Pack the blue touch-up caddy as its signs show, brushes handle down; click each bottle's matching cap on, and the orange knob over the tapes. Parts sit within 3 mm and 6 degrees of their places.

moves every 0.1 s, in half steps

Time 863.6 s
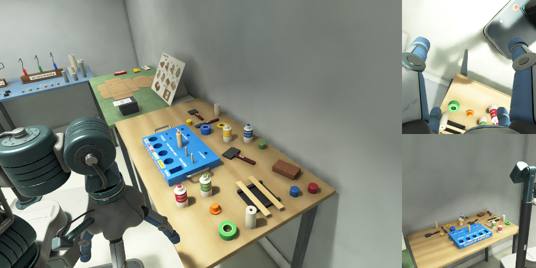C532 R454612325500600500483500599161t500407658i593500658m500593658r407500658e386555330

hold
R500494500
R500482500e500482500
R501466503e501466498
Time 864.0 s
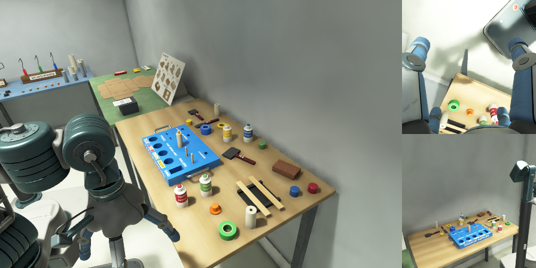C532 R454609325500600500483500599161t500407658i593500658m500593658r407500658e386554331

R498450499e499452506
R500444500e497448516
R502446501e498452510
R500450500e501454503
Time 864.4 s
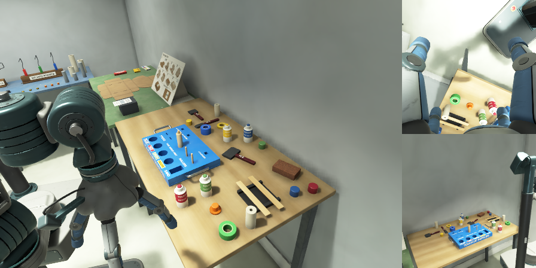C532 R454599325500600500483500599161t500407658i593500658m500593658r407500658e385543333

R499458497e501458492
R502472501e504468480
R500488500
hold
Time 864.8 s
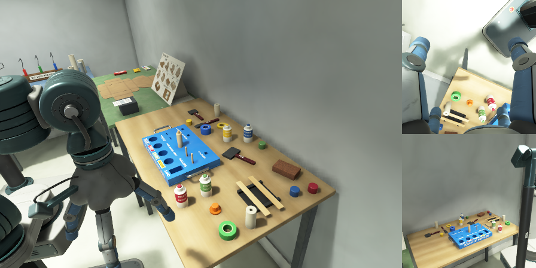C532 R454593324500600500483500599161t500407658i593500658m500593658r407500658e386537330

hold
hold
hold
B500500502
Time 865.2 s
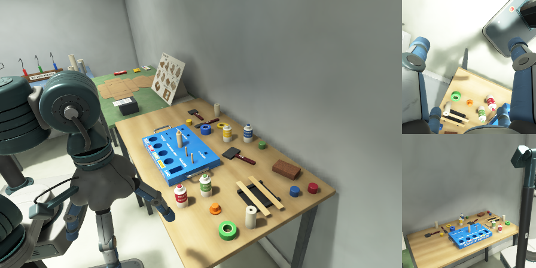C532 R454593324500600500483500599161t500407658i593500658m500593658r407500658e386537330

B500500512
B500500529
R501500503 B500500547
B500500559
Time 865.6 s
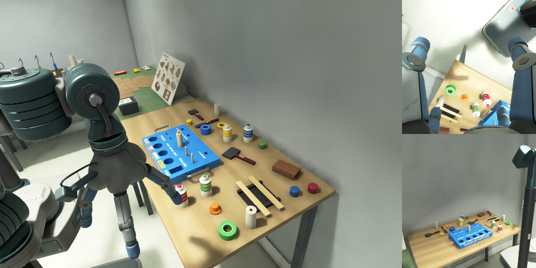C532 R458593336500600500473500596161t500407658i593500658m500593658r407500658e389537334

R501498503 B500500564
B500500563
B500500558
B500500548
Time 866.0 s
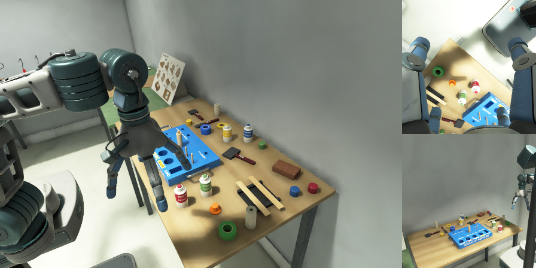C532 R463593358500600500456500590161t500407658i593500658m500593658r407500658e395537343

B500500533
B500500515
R499500497 B502500508
B507500516
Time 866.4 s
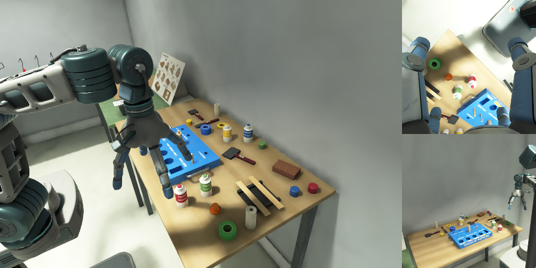C532 R464593364500600500452500588161t500407658i593500658m500593658r407500658e397537347

B513500533
B518501549
B522501560
R501500503 B525502566
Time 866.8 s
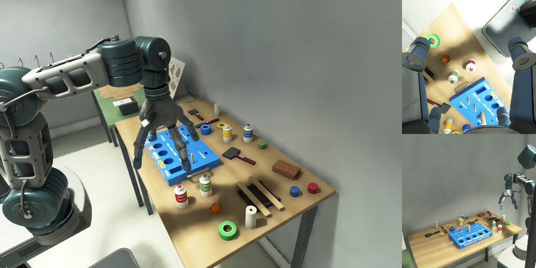C532 R471593388500600500438500579161t500407658i593500658m500593658r407500658e406537358

R501500503 B526502569
B526502570
B525502565
B523501559
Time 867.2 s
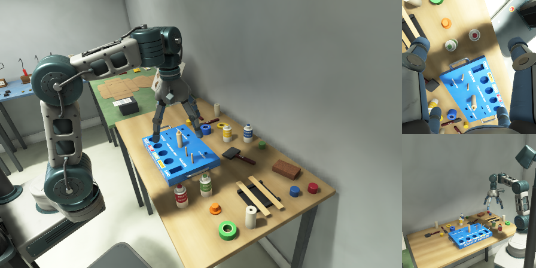C532 R474593421500600500423500564161t500407658i593500658m500593658r407500658e417537379

B519501549
B514501538
B509500523
hold
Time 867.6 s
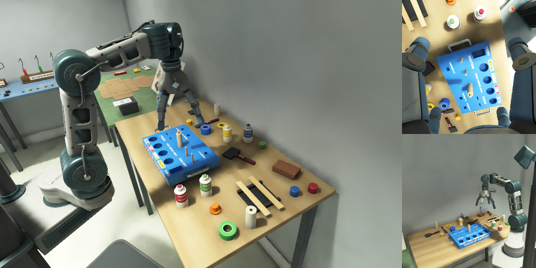C532 R473593437500600500417500556161t500407658i593500658m500593658r407500658e422537391

R500500496 B504500491
B508500476
B514500461
R503502499 B518499448
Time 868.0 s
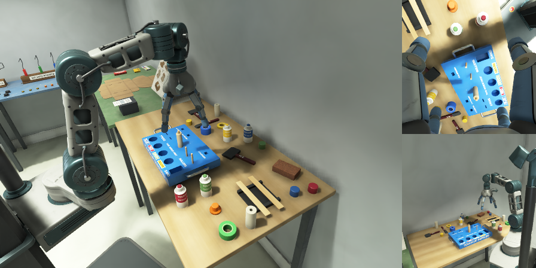C532 R478593432500600500421500561161t500407658i593500658m500593658r407500658e424537390

B522499438
B524499432
B526498429
B526498427
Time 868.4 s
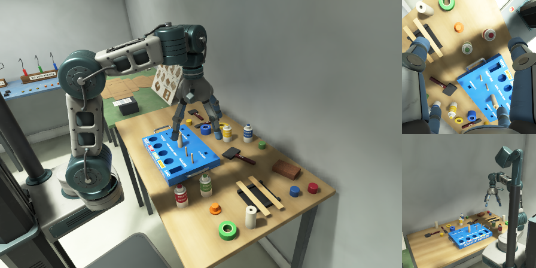C532 R492593413500600500437500578161t500407658i593500658m500593658r407500658e429537386

R501500498 B524498432
B521499440
B518499450
B514499463
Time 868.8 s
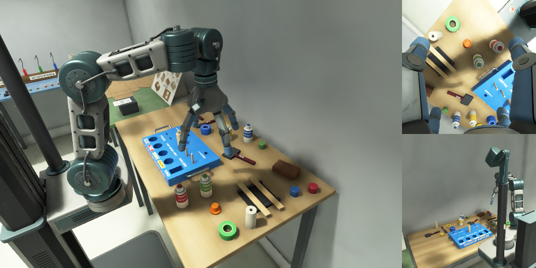C532 R500593399500600500450500587161t500407658i593500658m500593658r407500658e433537381

R499498502 B509500477
R499498502
hold
R499498502
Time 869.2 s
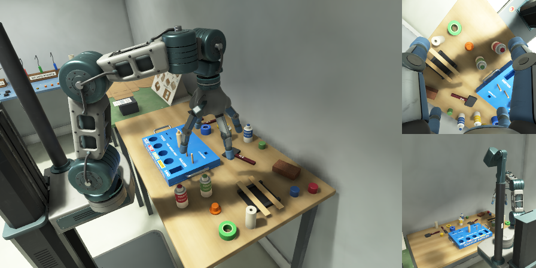C532 R501593395500600500454500589161t500407658i593500658m500593658r407500658e434537380

hold
hold
hold
R501502503500502500500t500501500i499500500m500499500r501500500
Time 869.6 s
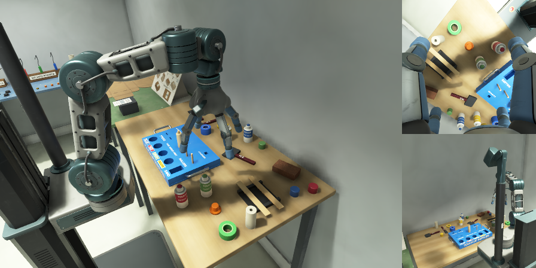C532 R501593395500600500454500589161t500407658i593500658m500593658r407500658e434537380

R511510520502518501500t500512500i488500500m500488500r512500500
R523518538504536502500
R535526556506552502500t500511499i489500499m500489499r511500499
R540530565506562502500t500511499i490500499m500490499r510500499
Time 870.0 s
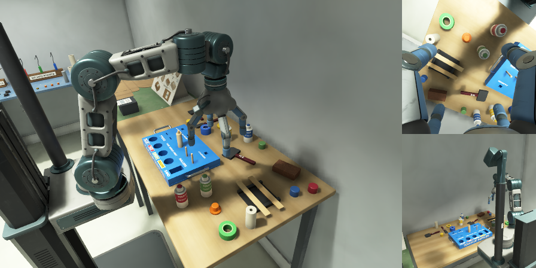C532 R506597404499600503482497598141t500421657i580500658m500580658r420500658e438537383

R539532567503566503500t500511500i489500500m500489500r511500500
R537532566503566503500t500503501i495500501m500495501r505500501
R534532567502566501500t500507501i488500501m500488501r512500501
R533532564500566500500t500502500i498500500m500498500r502500500
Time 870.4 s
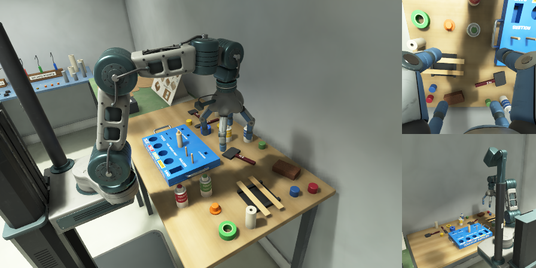C532 R514605418499600505531495595120t500430658i569500658m500569658r431500658e447538391

R530530563497566501500t500507500i491500500m500491500r509500500
R529530560497568501500t500499499i501500499m500501499r499500499
R527530559496568498500i502500499m500502499r498500499
R522532555495566496500
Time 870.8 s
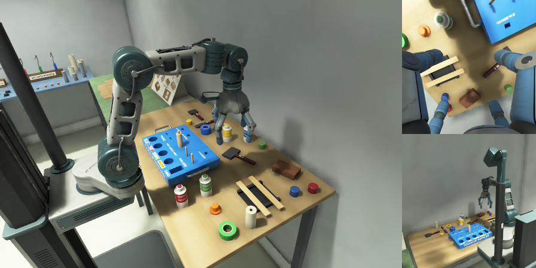C532 R520611431501600503573498569119t500431657i569500657m500569657r432500658e453540400

R520530554495566496500t500499500
R519530552493566495500i501500500m500501500r499500500
R519530547492566492500
R515530546491564490500
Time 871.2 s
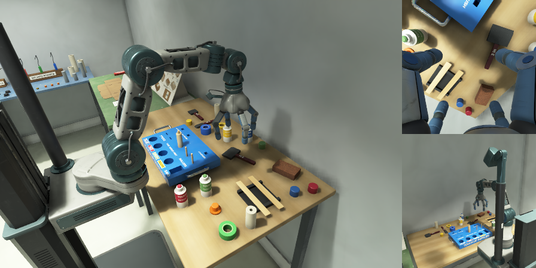C532 R524618442505600497596496526121t500430657i570500657m500570657r430500657e457541410

R512530542492564488500
R509530541491564485500
R508530538493564482500
R508528536492564479500
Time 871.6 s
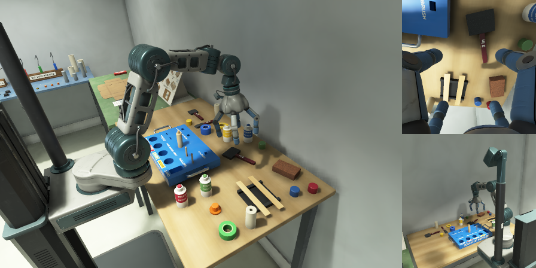C532 R527624450512598487597485479121t500430657i570500657m500570657r430500657e460543421

R506530531492562477500
R504530530492560473500
R503530528493560471500
R502530525494558467500
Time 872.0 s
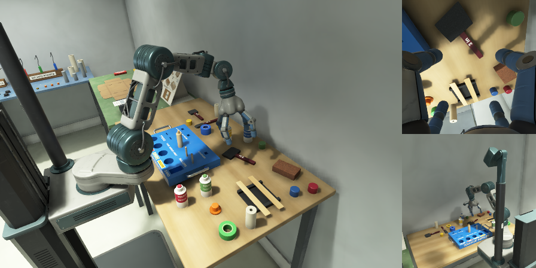C532 R528631455522594474573467440121t500430657i570500657m500570657r430500657e461546433

R501532522496556463500e499524548
R499532522497554462500
R499532522498552458500
R499534523500548454500
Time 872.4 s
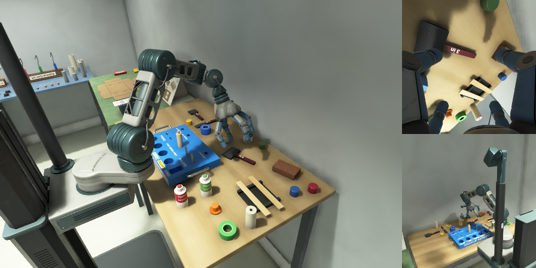C532 R528637460536585461532450420121t500430657i570500657m500570657r430500657e461551444

R498538521503544451500
R497542518505540452500
R496544515505530459500
R497540512504520469500
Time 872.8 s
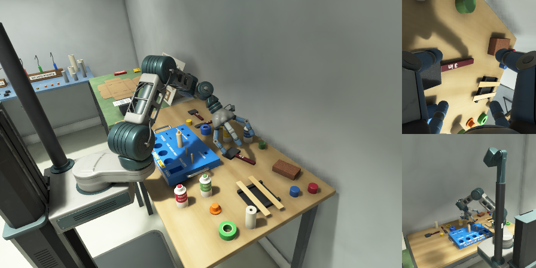C532 R528645463549574453496448414121t500430657i570500657m500570657r430500657e459559456

R498524506503510484500
hold
R500502500500500500500
hold
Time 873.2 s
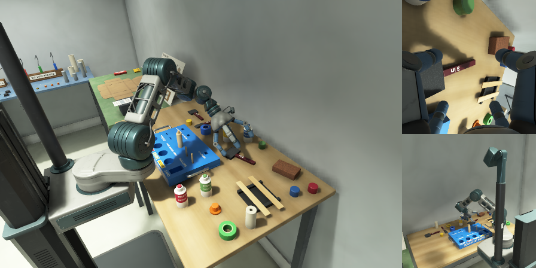C532 R528648464552571452488450414121t500430657i570500657m500570657r430500657e459561459

R500504500
R501518503
R505534504
R506538502
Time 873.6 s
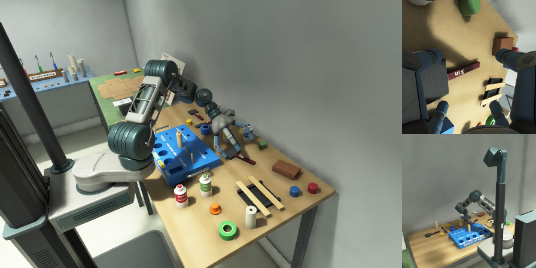C532 R529653464552571452489450414121t500430657i570500657m500570657r430500657e460563460

R502530501
R498516499
Rt500511500i488500500m500488500r511500500
Rt500512500r513500500
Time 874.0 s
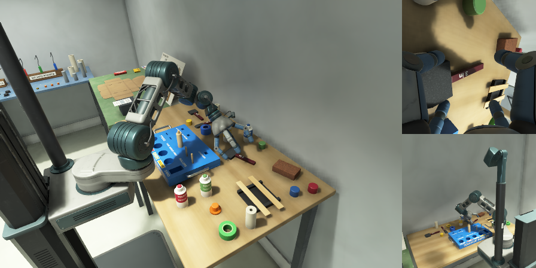C532 R528655464551571452489450414109t500436657i565500657m500565658r436500657e460565461

Rt500507500i488500500m500488500r506500500
Rt500501500i494500500m500494500r501500500
Rt500506500i495500500m500495500r509500500
Rt500511500i489500499m500489499r517500500
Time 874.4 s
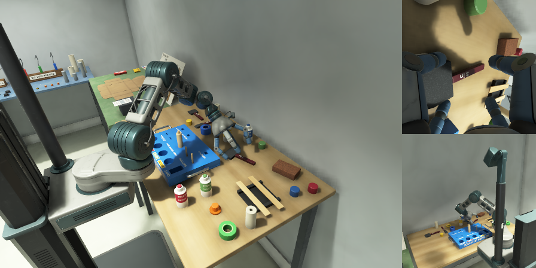C532 R528655464551571452489450414099t500437657i555500657m500555657r437500657e460565461

Rt500515499i484500498m500484498r523500498
hold
R503498497
R503480497i498500499m500498499
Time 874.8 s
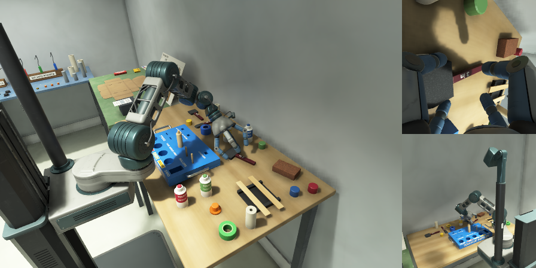C532 R529654464551571452489450414084t500439657i541500656m500541656r437500657e461565461

R501460498
R498442499
R500450500
R501474498
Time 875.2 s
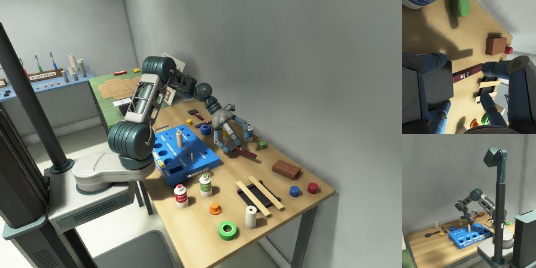C532 R529645464552571452489450414084t500439657i541500655m500541655r437500657e459560458

R500494500
hold
hold
R492490499498492514500
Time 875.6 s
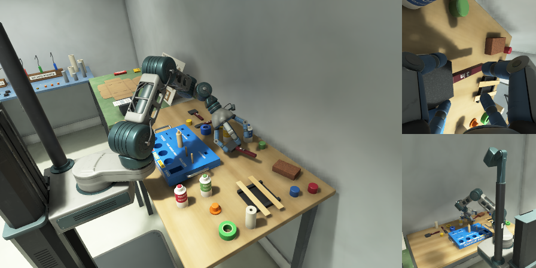C532 R529644464551571452490449414084t500439657i541500655m500541655r437500657e459560458

R482480497497484533500
R476470494497478547500
R472466494498474556500
R469462496499470558500
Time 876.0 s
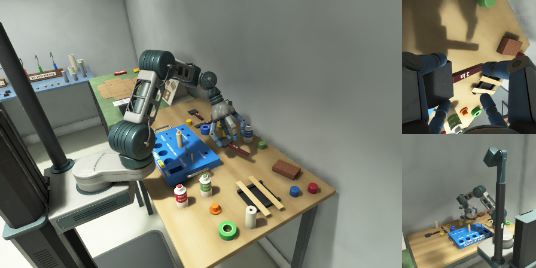C532 R523638463531585457523450417084t500439657i541500655m500541655r437500657e459553452

R469462496503466558500
R470464494506466557500
R470466494508466558500
R469468496512464558500
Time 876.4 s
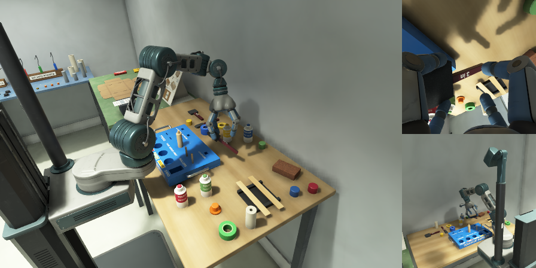C532 R516632462508593465556467424084t500439657i541500655m500541655r437500657e461549446

R471470496516464555500
R475474493514468548500
R477482497515474541500
R477486499516474539500e515500515
